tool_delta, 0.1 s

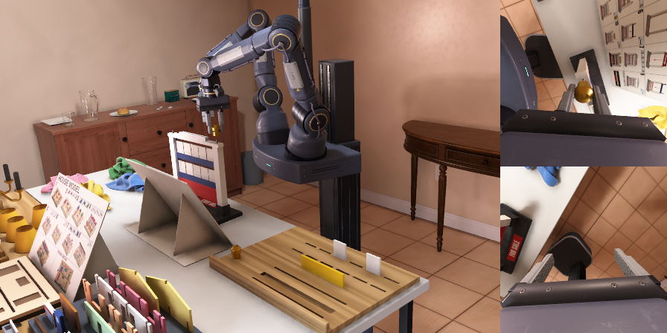R -219 440 2259, 0 100 0, 19 0 98, 110. L -151 390 1760, 0 100 -1, -96 0 -29, 30. Base. Camera 737, -2 29 96, 100 7 0

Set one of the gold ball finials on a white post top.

R500500500500500500500 L499499509500499499470 B500500500
